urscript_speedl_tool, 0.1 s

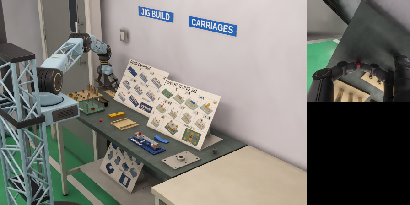R -357 992 2849, 0 100 0, 93 0 -38, 7, tips 0 -17 159, 30 104 172, 0 13 160, -30 104 173. Base. Camera 1011, 0 36 93, 100 0 0

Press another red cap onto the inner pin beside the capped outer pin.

speedl(in_tool([-0.078, -0.002, -0.113, -0.07, 0.01, -0.09]), a=5)
rq_move(255)
set_thumb([0.000, 0.000, 0.000])
set_index([0.000, 0.007, -0.010])
set_middle([0.000, 0.000, 0.000])
set_ring([0.000, 0.000, 0.000])
set_base([0.000, 0.000, 0.00])
